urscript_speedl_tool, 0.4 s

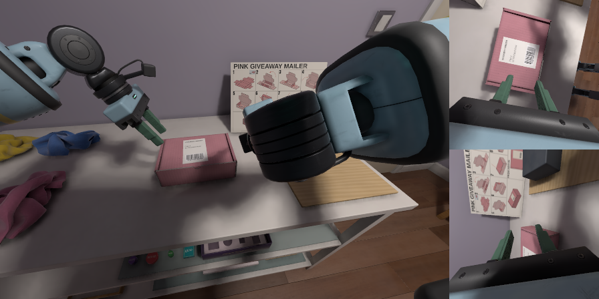R 80 205 295, 8 56 82, 33 76 -55, 46. L -177 230 336, 41 91 10, 17 3 -98, 45. Base. Head -9 40. Camera 393, 0 64 76, 100 0 0

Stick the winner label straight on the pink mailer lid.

speedl(in_tool([0.000, 0.000, 0.000, 0.00, 0.00, 0.00]), a=5) # right
rq_move(148) # right
speedl(in_tool([-0.104, -0.019, -0.118, 0.00, 0.00, 0.00]), a=5) # left
rq_move(150) # left
set_base([0.000, 0.000, 0.000])
set_head([0.00, 0.00])
